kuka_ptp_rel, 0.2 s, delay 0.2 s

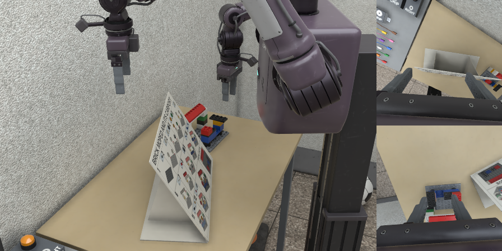R joints 74 128 -92 140 -73 -5 131, 178 -431 203, 0 0 -100, 49 87 0, 49. L joints 152 -4 -137 89 -37 62 -173, 483 -11 445, 0 0 -100, 0 -100 0, 110. Torso joints 875. Base. Camera 305 1059 902, 1 -87 -48, -100 -1 -1

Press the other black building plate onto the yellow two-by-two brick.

R: PTP_REL {A1 -0.92, A2 0.34, A3 1.11, A4 0.56, A5 0.22, A6 0.58, A7 0.45}
L: PTP_REL {A1 0.04, A2 -0.04, A3 -0.04, A4 -0.11, A5 0.00, A6 0.14, A7 -0.05}
SET_torso({t1 -0.8})
